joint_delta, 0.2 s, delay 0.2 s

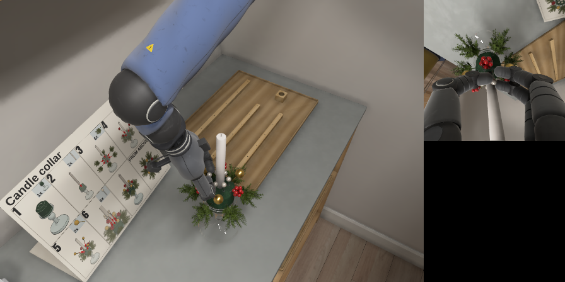R joints 104 17 -131 102 -75 9 -149, 697 -193 225, -12 -37 -92, 75 -64 16, 3, tips 0 -15 158, 15 9 159, -15 12 160. Torso joints 919. Base. Camera 400 226 898, 38 -57 -73, -83 -56 0

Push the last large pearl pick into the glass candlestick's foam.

R497502498500502496500497t500502499i500500500m500496498 B500500500
